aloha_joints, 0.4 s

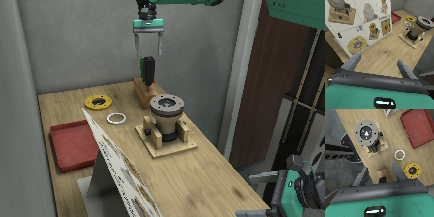R joints -41 45 34 124 69 -88 126, 294 -479 295, 11 26 -96, 85 -53 -4, 72. L joints -9 15 -5 101 65 -67 111, 463 142 171, 30 -77 -57, -92 -39 5, 110. Torso joints 930. Base. Camera 954 381 710, -56 -65 -52, -77 63 4
[-0.149, 0.257, -0.096, 1.762, 1.137, -1.164, 1.944, 1.00, -0.723, 0.779, 0.599, 2.172, 1.197, -1.532, 2.204, 0.65, 0.930, 0.000, 0.000, 0.000]

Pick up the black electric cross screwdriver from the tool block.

[-0.149, 0.257, -0.096, 1.763, 1.136, -1.165, 1.946, 1.00, -0.890, 0.783, 0.721, 2.154, 1.048, -1.564, 1.969, 0.65, 0.930, 0.000, 0.000, 0.001]
